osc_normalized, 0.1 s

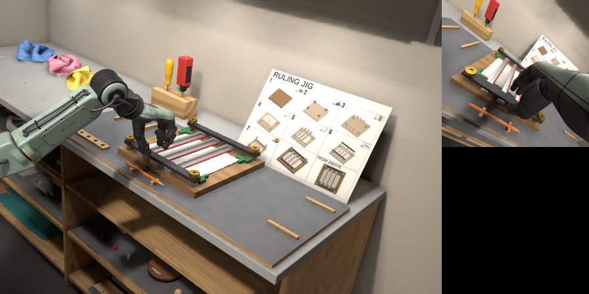R 578 -110 861, 21 -1 -98, 98 -2 21, 33, tips 19 30 148, 31 83 150, 8 83 150, -13 49 79. Base. Camera -206 -937 1406, 72 55 -42, 65 -75 12

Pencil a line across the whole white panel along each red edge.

[-0.062, -0.010, -0.032, -0.038, -0.002, -0.019, 0.62, 0.000, 0.023, 0.000, 0.000, -0.023, 0.000, 0.000, -0.008, 0.000, 0.000, 0.000, 0.000, 0.000, 0.000, 0.000]
